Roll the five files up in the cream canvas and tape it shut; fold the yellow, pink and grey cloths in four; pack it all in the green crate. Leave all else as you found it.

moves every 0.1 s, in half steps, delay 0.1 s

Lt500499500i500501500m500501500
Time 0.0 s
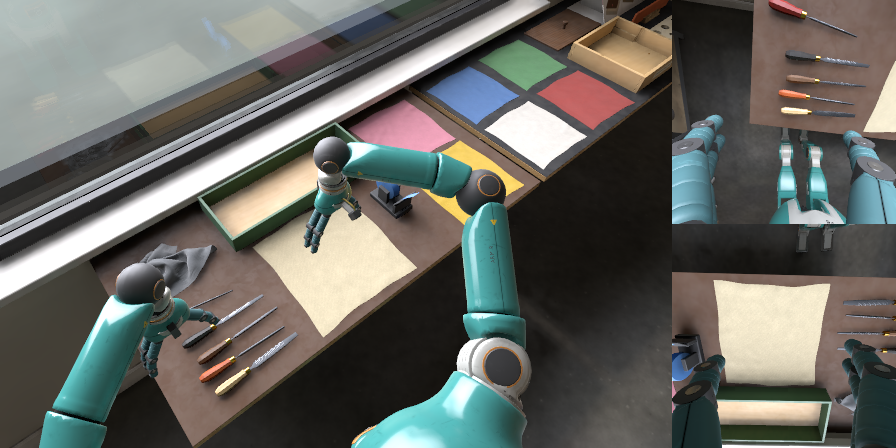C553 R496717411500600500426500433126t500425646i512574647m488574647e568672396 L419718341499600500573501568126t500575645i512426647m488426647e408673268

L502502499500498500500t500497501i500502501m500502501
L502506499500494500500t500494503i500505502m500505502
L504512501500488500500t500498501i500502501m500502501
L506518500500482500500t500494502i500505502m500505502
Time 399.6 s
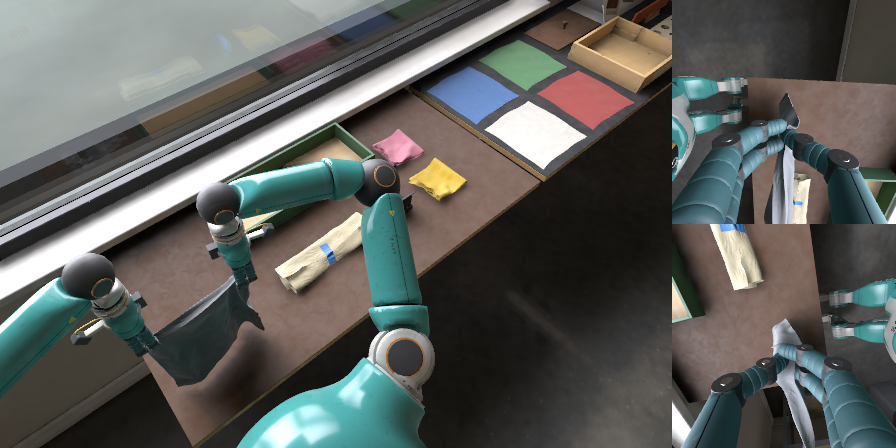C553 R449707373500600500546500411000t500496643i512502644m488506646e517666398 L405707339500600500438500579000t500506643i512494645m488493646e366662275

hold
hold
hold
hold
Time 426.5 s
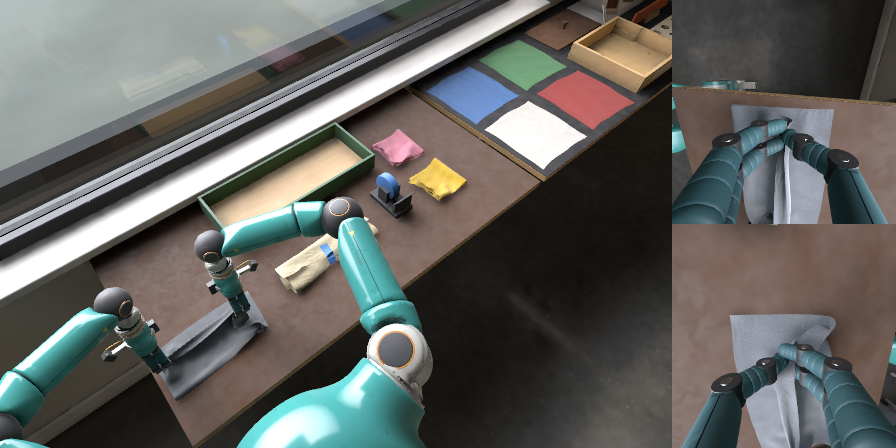C553 R434767385510599486558483420000t500496643i512502644m488506646e501698402 L390767351511599486439517577000t500506643i512494645m488493646e362691288

R499502503497500499500 L499504503499500498500
R496506506 L496506506497500497500
R490512509495498497500 L492510509495500497500
R489514512494498496500 L489514512494500496500
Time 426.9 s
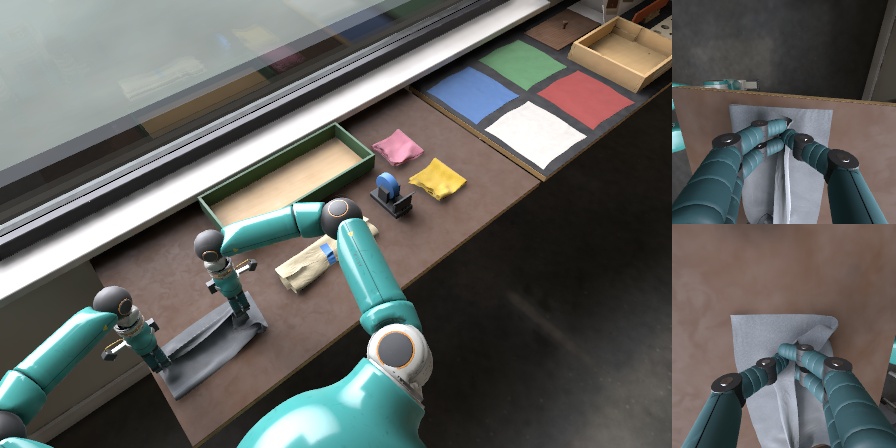C553 R433768386511598485558481421000t500496643i512502644m488506646e500699402 L389768351512598485439519577000t500506643i512494645m488493646e362692289

R489514512494500496500 L488516514494500496500
R489514512494500496500 L490514514494500496500
R491512511495498497500 L491510511
R494508508497498499500 L494508508497500499500
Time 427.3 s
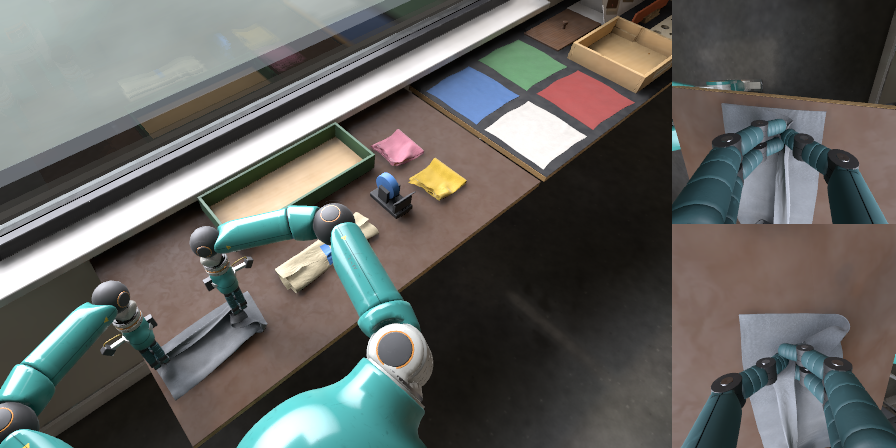C553 R431771388515597480558475422000t500496643i512502644m488506646e496702401 L387771354515597481440525576000t500506643i512494645m488493646e364695293

R497504505499500498500 L497504503
hold
hold
hold
R499500503t500507497 L499500503
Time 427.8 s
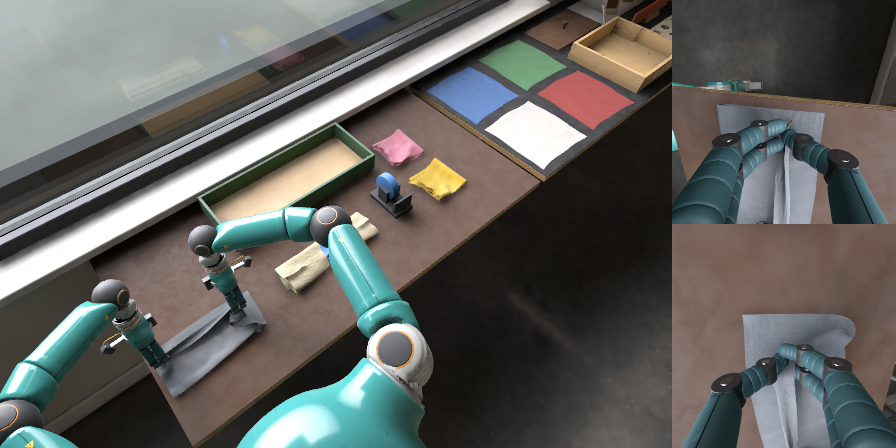C553 R430772389516597479558474423000t500496643i512502644m488506646e495703400 L387772355516597480440526576000t500506643i512494645m488493646e365697295

R495500504501500502500t500502499i500501500m500497498 L496500506t500497498i500502499m500504498
R495500504t500494501i500507501m500504500 L496500506502500499500t500504501i500496501m500498500
R496500506503500501500t500491502i500509502m500506501 L497500505503500501500t500508502i500493501m500494501
R496500506t500486503i500511502m500510501 L495500504t500511502i500490501m500491501
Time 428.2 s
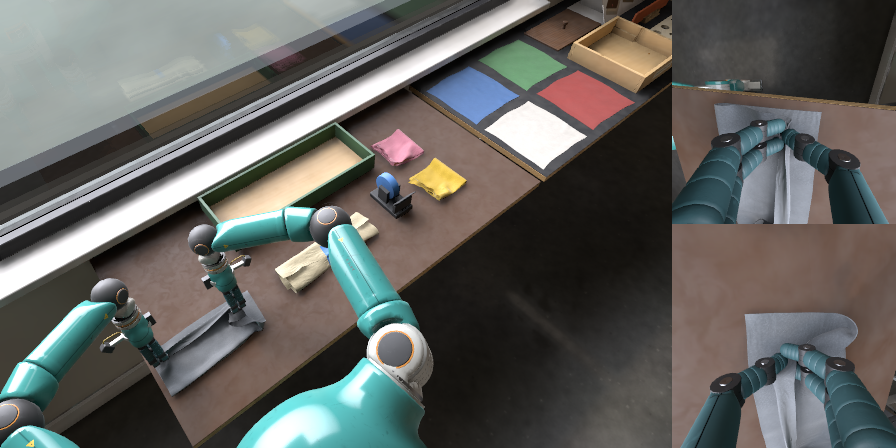C553 R430772390515597480558475422000t500494643i512506645m488508646e494703400 L386772356516597481440525576000t500508644i512492646m488492646e365697295

R497500503t500492502i500507502m500506501 L496500506501500502500t500507502i500494501m500494501
R497500505501500502500t500493501i500508501m500507501 L496502506503500501500t500507500i500494500m500494500
R496500506503500501500i500505500m500504500 L497502505t500504500i500496500m500496500
R496502506503500501500t500495500i500506500m500506500 L497500503t500505500i500494500m500494500
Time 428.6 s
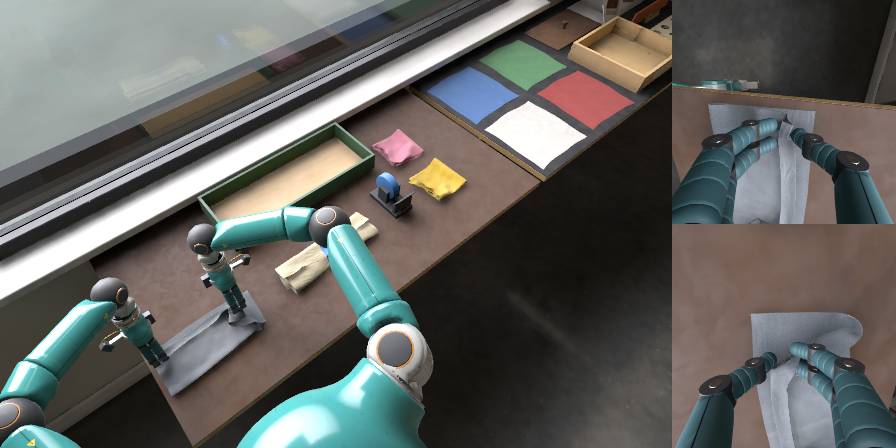C553 R429772391514597481558476422016t500482646i512516647m488516647e494703400 L385772357515597482440523576017t500518645i512484646m488484647e365697295

R497502503t500497500i500503500m500503500 L495500504501500502500
R497500505501500502500t500495500i500505500m500505500 L496500506t500505500i500495500m500495500
R496500506503500501500t500497500 L496500506503500501500
R496500506503500501500t500495500i500506500m500506500 L496500506503500501500t500505500i500495500m500495500
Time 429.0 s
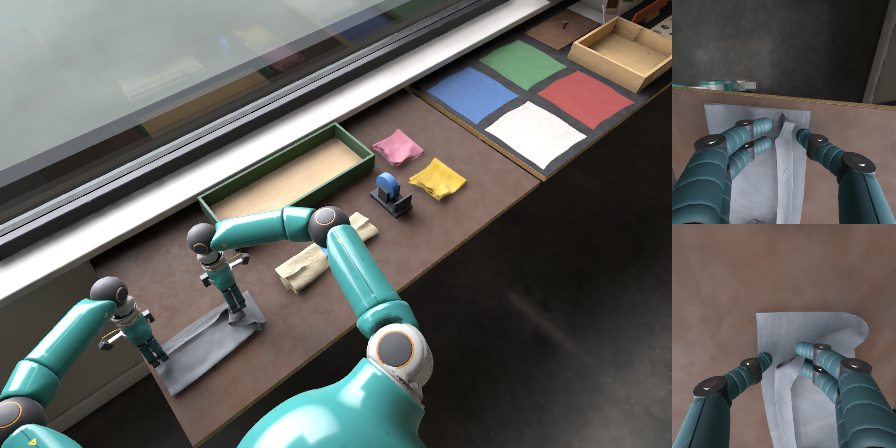C553 R428772392513598482558478422026t500477646i512521647m488521647e494703399 L384772358514597482440522577028t500523646i512478646m488478647e365697296

R497500503 L497502503
R499500503 L499502503
hold
hold
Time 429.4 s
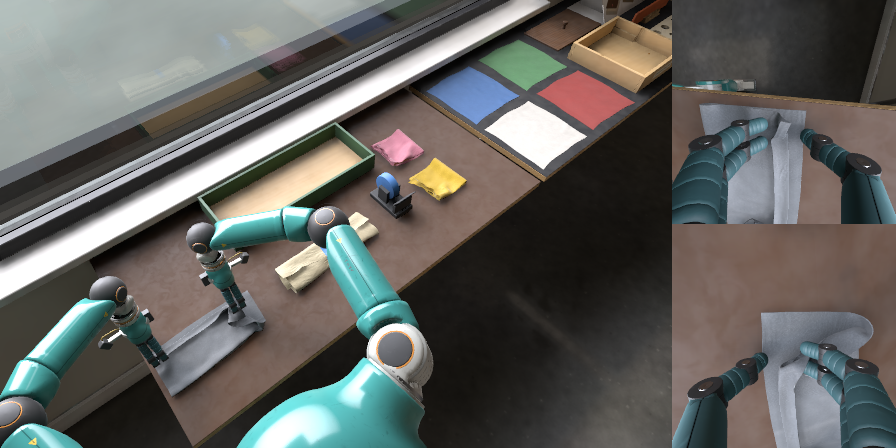C553 R427773393513598483559479422035t500474646i512526647m488526647e493703399 L383772359513598483440521577036t500527646i512474646m488474647e366697296

hold
R500502500506500504500 L503502497506500504500
R500504500511500509500 L506506494511500509500
R502502499517500513500 L508508491517500513500
R502502499520500517500 L510510491520500517500
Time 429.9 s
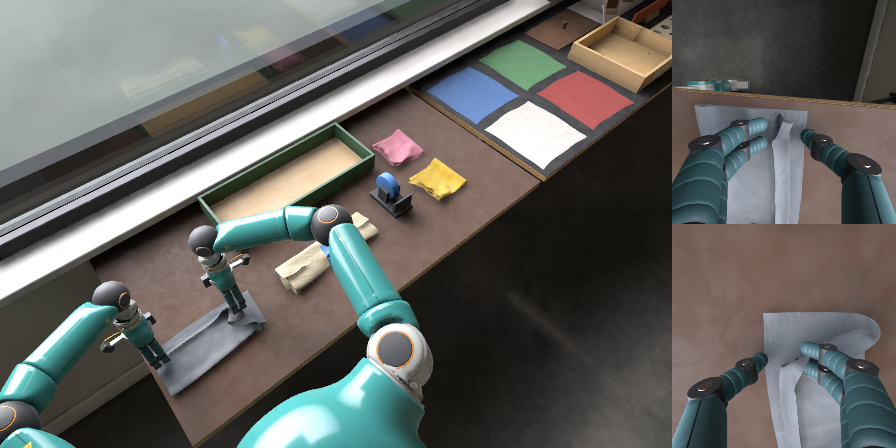C553 R427773393508599489559486421035t500473646i512526647m488526647e495702400 L384773358509599489439514578036t500527646i512474646m488474647e364696294

R503502503519500515500 L506508494519500515500
R502504508516500512500 L503506501516500512500
R500504515509500508500 L496502508
R500502519 L489502512503500501500
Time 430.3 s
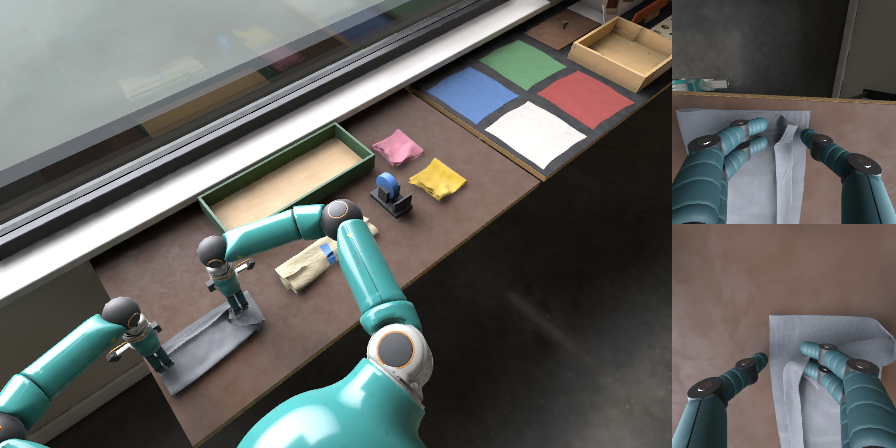C553 R427774395498600503560503420035t500473646i512526647m488526647e500700402 L385774358498600503438497579036t500527646i512474646m488474647e362694289

R498502521 L487504517
R498502521 L487504517
R498502521 L488504514
R500500521 L488504514501500502500
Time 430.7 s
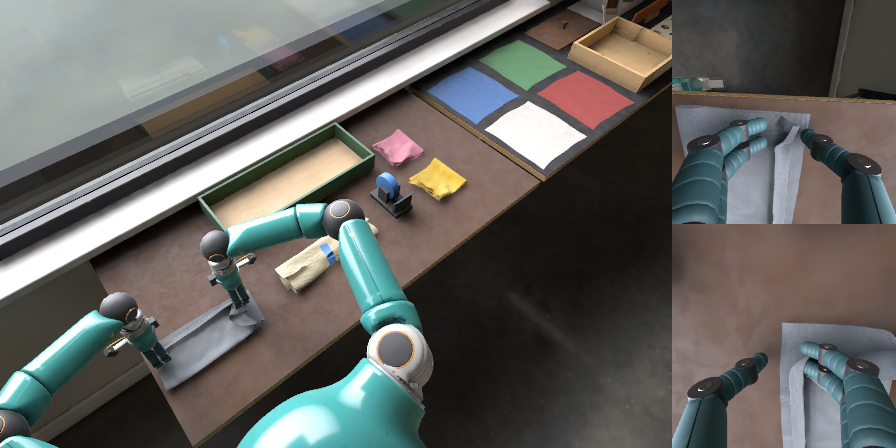C553 R427774399498600503560504420035t500473646i512526647m488526647e501700402 L382774361499600503438497579036t500527646i512474646m488474647e362695290

R500500519 L487502512i500501501
R499500517 L489502512
R498500513 L492502509
R499500511 L496504506
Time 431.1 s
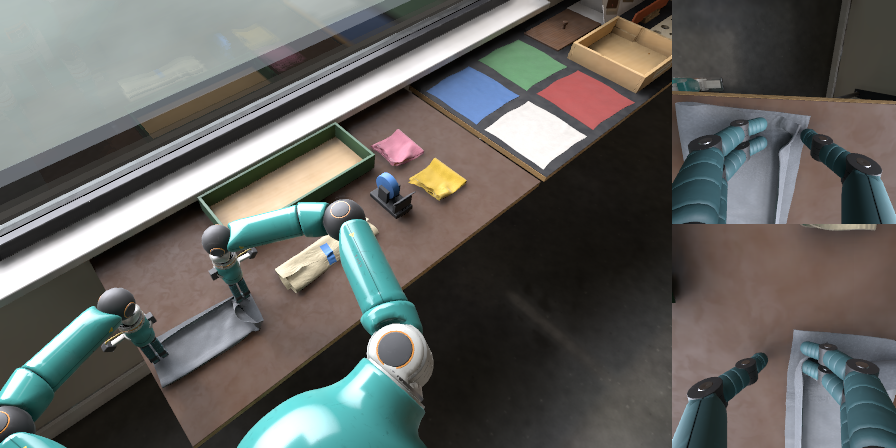C553 R427774403498600503560504420035t500473646i512526647m488526647e502700402 L380774364498600503438496579036t500527646i512474647m488474647e363695292

L497504503
hold
L498504501
hold
R501500502
R504498505 L500498500i500501500
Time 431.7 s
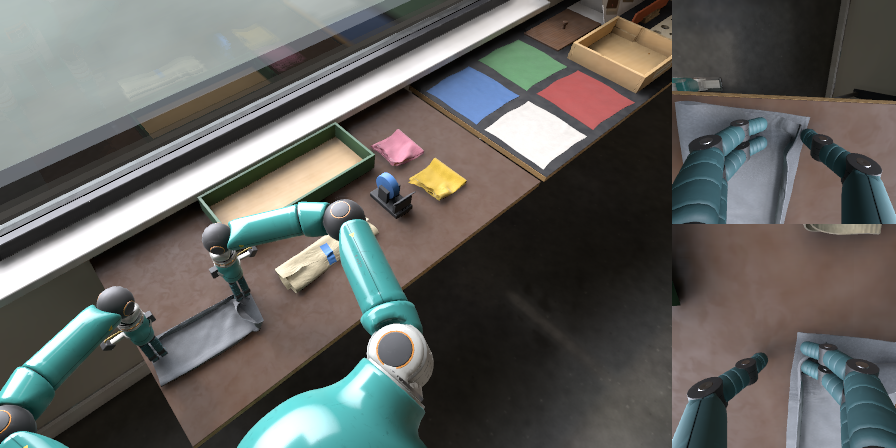C553 R427774404498600503560504420035t500473646i512526647m488526647e502701402 L380774364498600503438496579036t500527646i512474647m488474647e363695292

R507494510 L500492500
R509488514 L500484500
R511482513499500498500 L500476500499500498500e503478501
R512476511 L501468497497500499500e502478499
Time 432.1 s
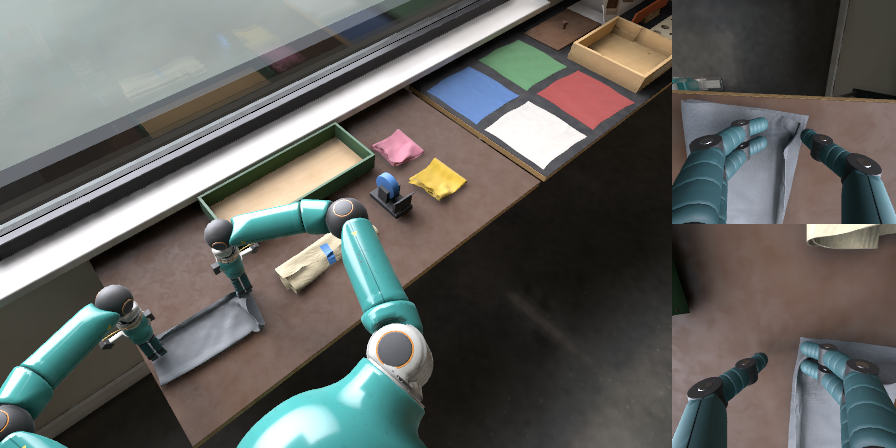C553 R429772407498600503560503420035t500473646i512526647m488526647e503700403 L380772364498600503438497579036t500527646i512474647m488474647e363694292

R509472508497500499500 L501466497497500499500e502482499
R506468506497500497500 L503468497497500497500e501484496
R506466506497500497500 L501466497e499488496
R504470501e504482501 L504470494497500499500e499488496
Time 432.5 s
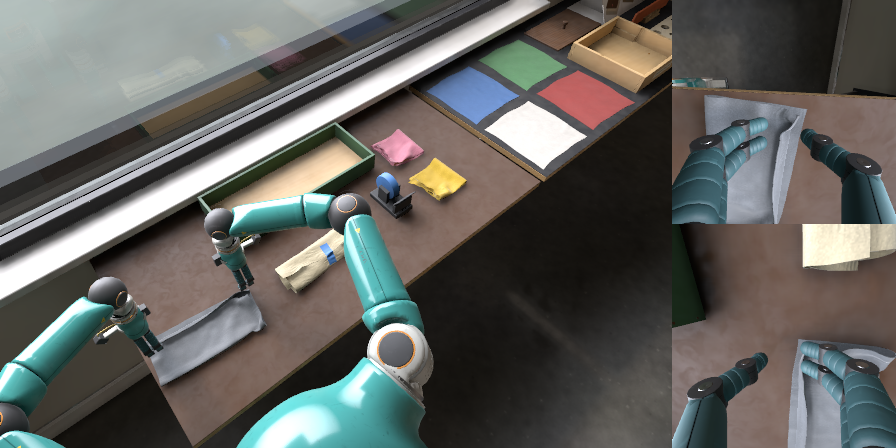C553 R431765408500600501560501420035t500473646i512526647m488526647e505696403 L380764364500600501438499579036t500527646i512474647m488474647e364690291

R503470497 L506472494
R502468493 L507470496
R505476490 L507478489
R504474486 L508474491
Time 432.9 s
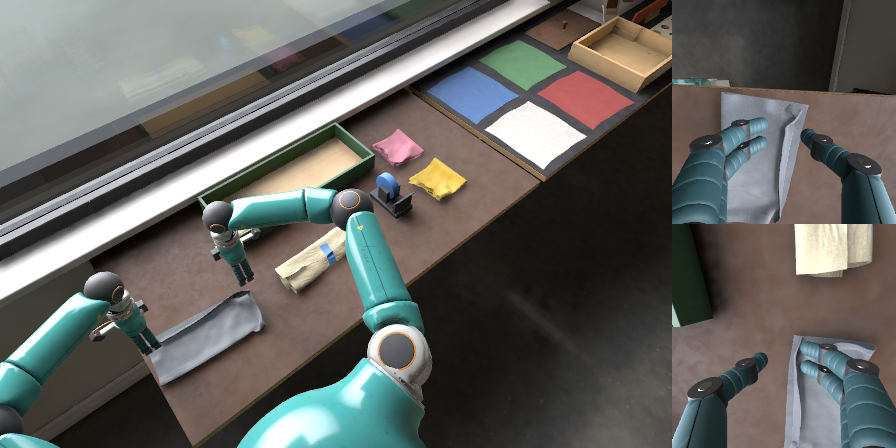C553 R432759407500600500560500420035t500473646i512526647m488526647e506693403 L382758362500600500438500579036t500527646i512474647m488474647e363687290

R507474481 L510474491
R507476477 L512478490
R506476473 L511480488
R506478473 L511482488
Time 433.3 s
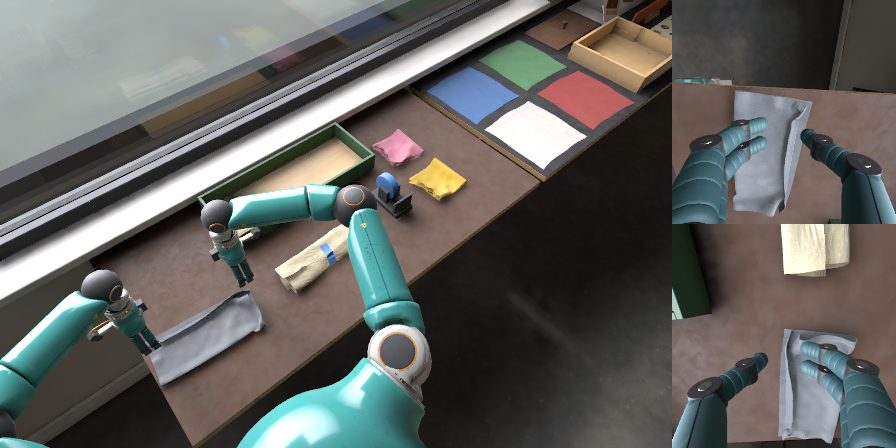C553 R433754403500600500560500420035t500473646i512526647m488526647e507690403 L384753360500600500438500579036t500527646i512474647m488474647e363684288

R504480473 L511484488
R503486476 L510488491
R502490480 L506492494
L503496497
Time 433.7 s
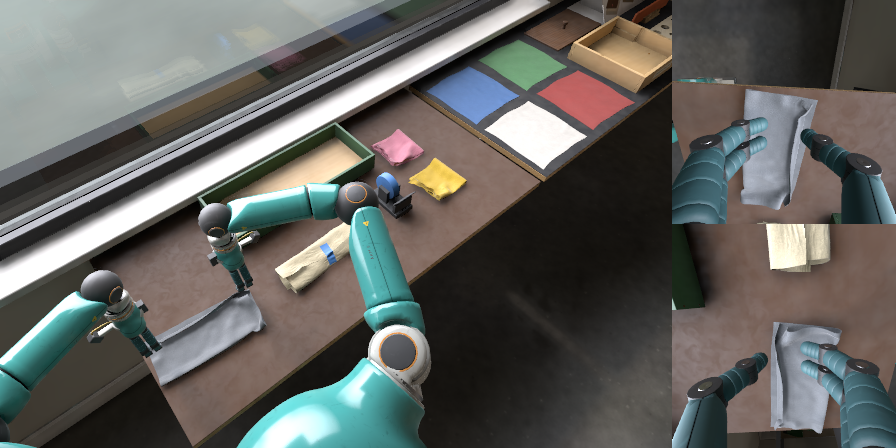C553 R434750397500600500560500420035t500473646i512526647m488526647e508687403 L386750358500600500438500579036t500527646i512474647m488474647e363682286

R499498498
R500500500
L500500500
hold
R507498502 L500502500500506500500
R516498503 L500504500500514500500
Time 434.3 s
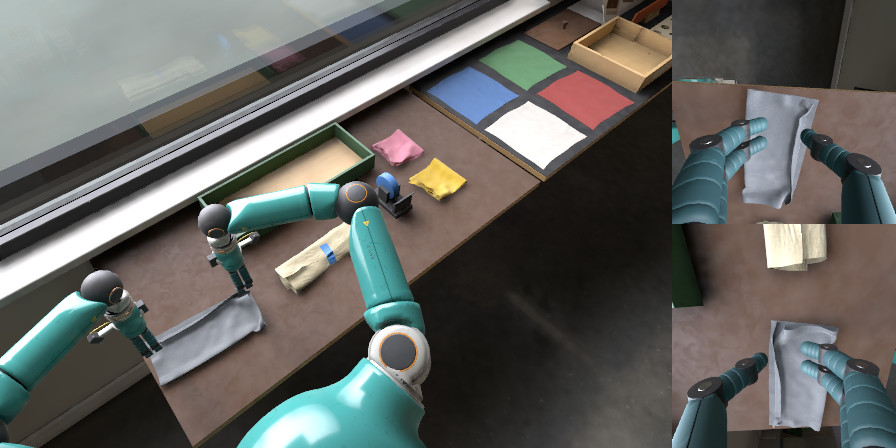C553 R434749396500600500560500420035t500473646i512526647m488526647e508687403 L386749357500600500438500579036t500527646i512474647m488474647e362682286

R527496506 L499508498500522500500
R534494508 L499510498500528500500
R536494507 L499510498502532499500
R538494509 L499512498502534499500
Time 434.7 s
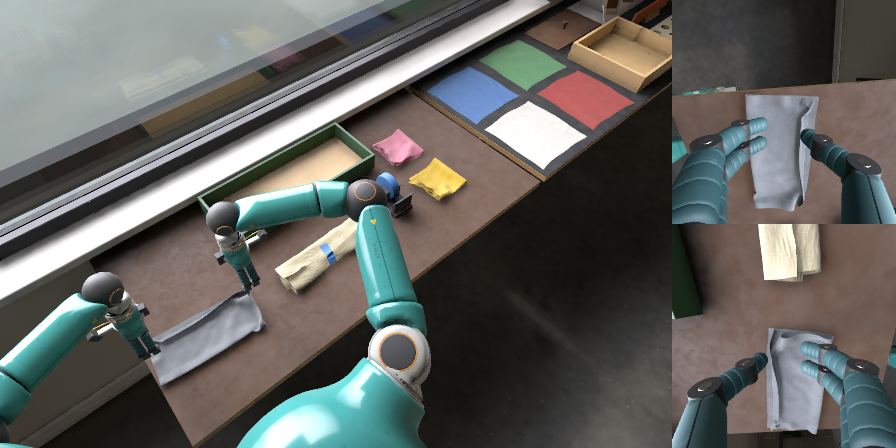C553 R439748398500600500560500420035t500473646i512526647m488526647e514686404 L386751357500600500451500587036t500527646i512474647m488474647e362683286

R540492508 L499512498502534499500
R542492507 L499512498500534500500
R543494509 L499512498500534500500e501500502
R541494510 L499512498502534499500
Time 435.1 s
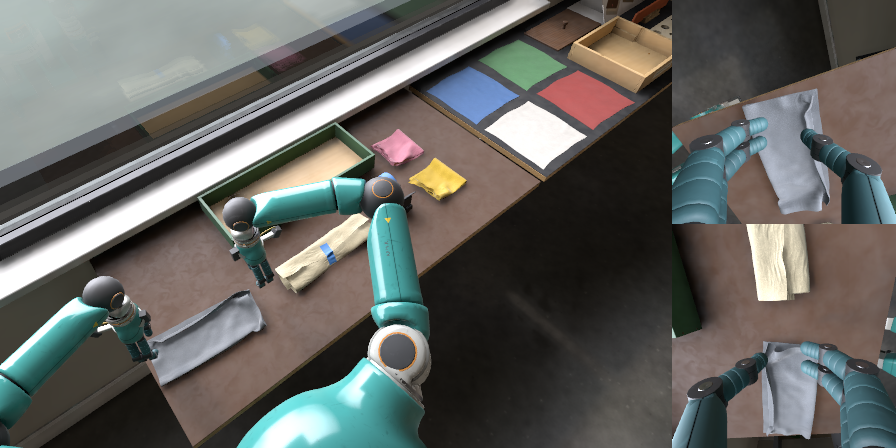C553 R448747399500600500560501420035t500473646i512526647m488526647e523685405 L386753357500600501475500597036t500527646i512474647m488474647e361685285

R540492508500498500500 L499510498502534499500
R540492508 L499512498500534500500
R540492508 L499512498500536500500
R540494508 L499512498502536499500
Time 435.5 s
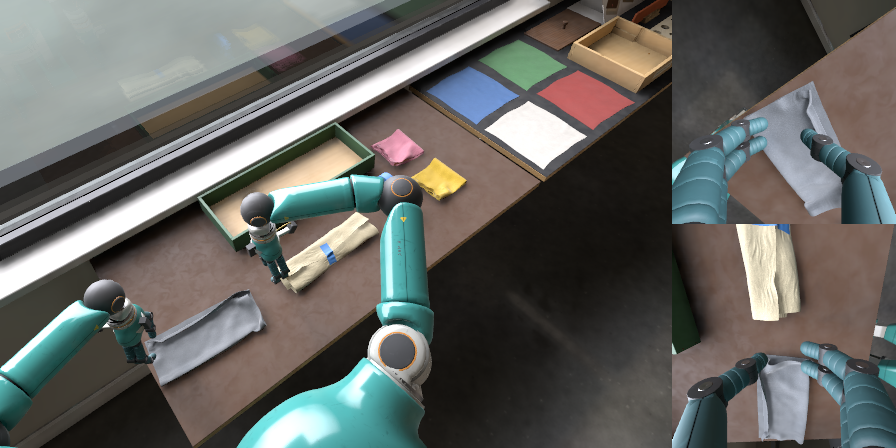C553 R457745401499600501561501421035t500473646i512526647m488526647e532684404 L386756356501600501502499600036t500527646i512474647m488474647e361686285

R540494508 L499510498502534499500
R540492508 L499510498503534501500
R541492510 L499512498503534501500
R541494510 L499512498500534500500
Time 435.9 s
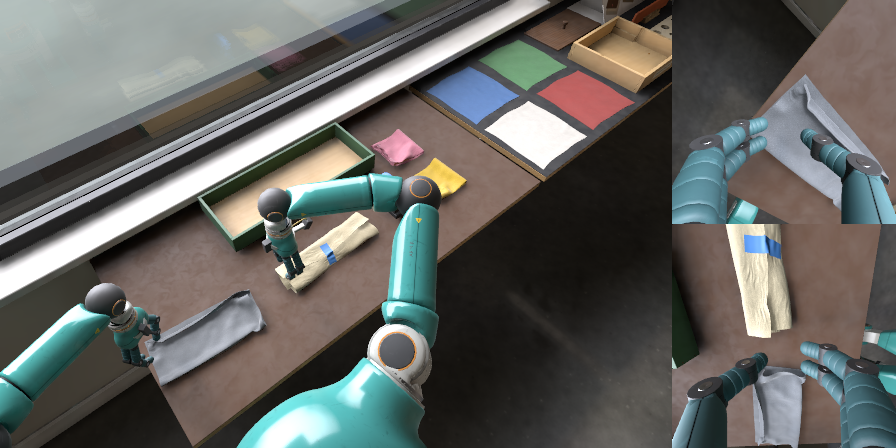C553 R466744403500600501561501421035t500473646i512526647m488526647e541683403 L385758356501600501528498596036t500527646i512474647m488474647e360688285

R540494508497498499500 L499512498500534500500
R538492509 L499512498502534499500
R538492509500500500500 L499512498502534499500
R540494508 L497512499500534500500
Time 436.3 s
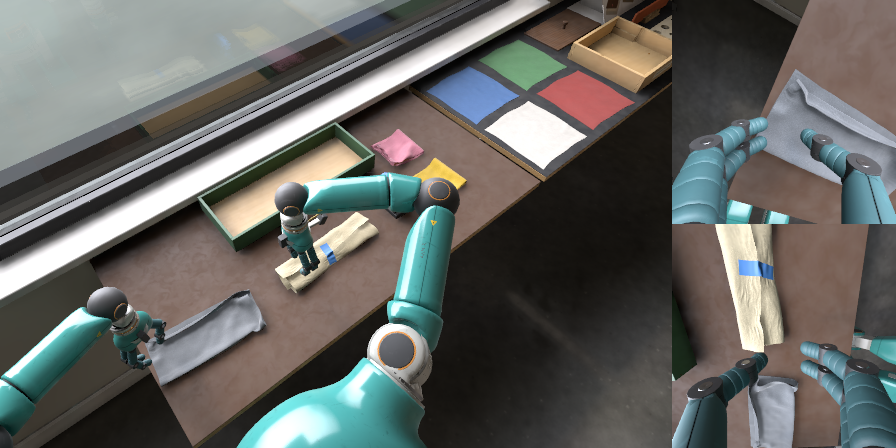C553 R475742405500600499561500421035t500473646i512526647m488526647e550682400 L385761356501600502553498585036t500527646i512474647m488474647e360690284

R540494508 L499510498500536500500
R541492510500498500500 L499510498502534499500e500498500
R538492509 L499512498502532499500e499500498
R533494506 L499510498500530500500
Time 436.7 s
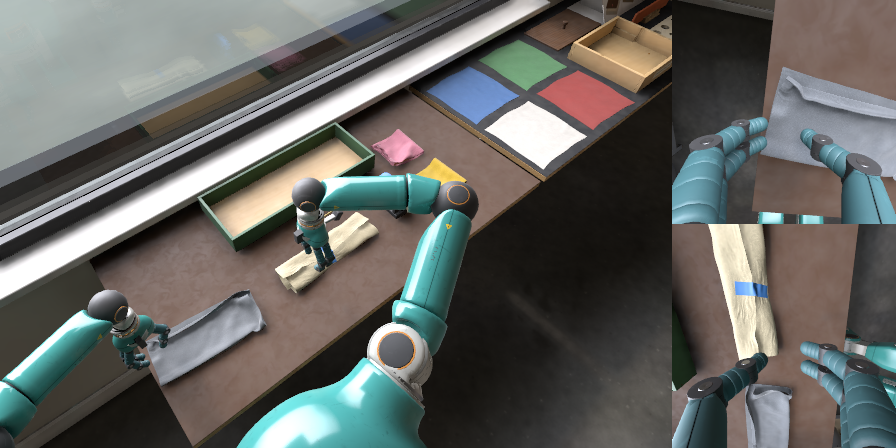C553 R484740406500600500562500421035t500473646i512526647m488526647e559681397 L385764355502600501573498568036t500527646i512474647m488474647e360691284

R527496506 L499508498500524500500
R520498504 L500506500500516500500
R509498501 L500502500502508499500
R503498501
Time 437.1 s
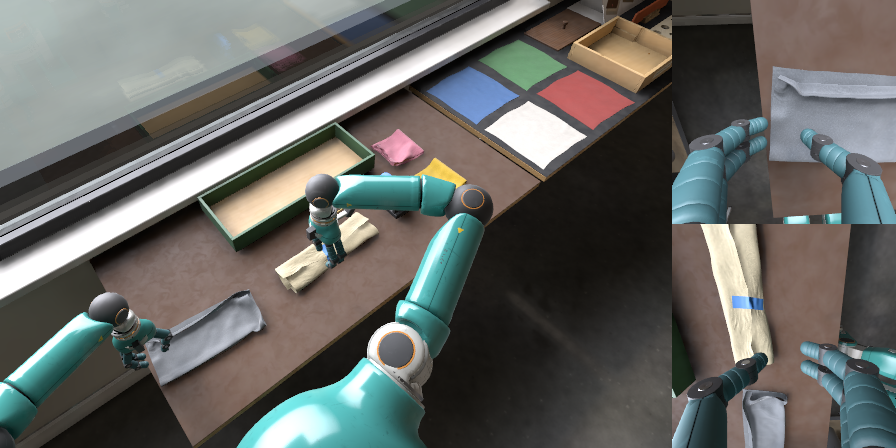C553 R491739407499600500562500422035t500473646i512526647m488526647e564680393 L385765355502600501584498554036t500527646i512474647m488474647e360692284

L500500500500500500500
R500500500 L500500500
hold
L500506500
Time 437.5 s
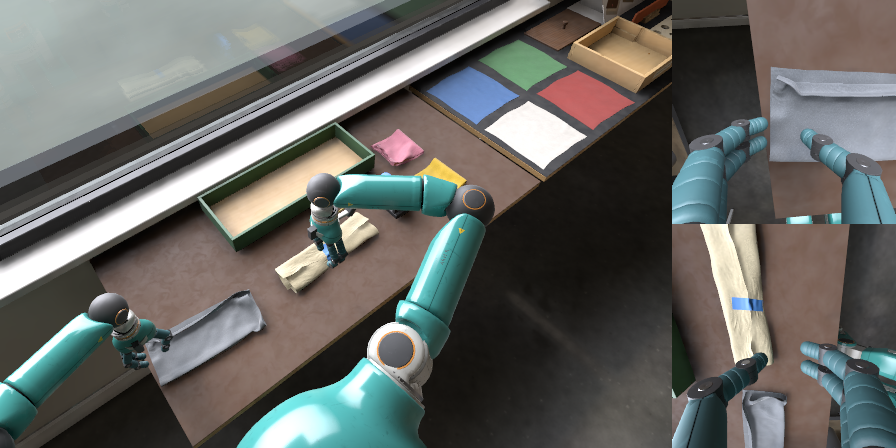C553 R491739407500600500562500421035t500473646i512526647m488526647e564680393 L385766355503600501585497553036t500527646i512474647m488474647e360692284

L498512501
L497518499
L499520498
L499522498
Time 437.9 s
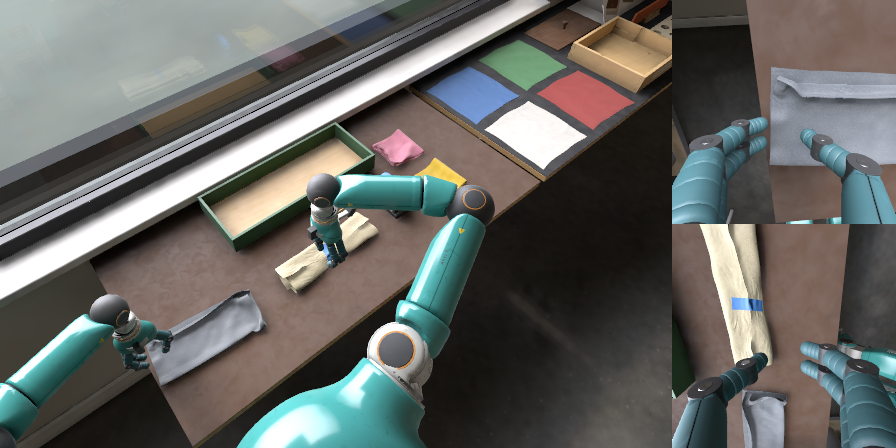C553 R491739407500600500562500421035t500473646i512526647m488526647e564680393 L385768355502600501585497553036t500527646i512474647m488474647e360694284

L500524500
L500520500
L500514500
hold
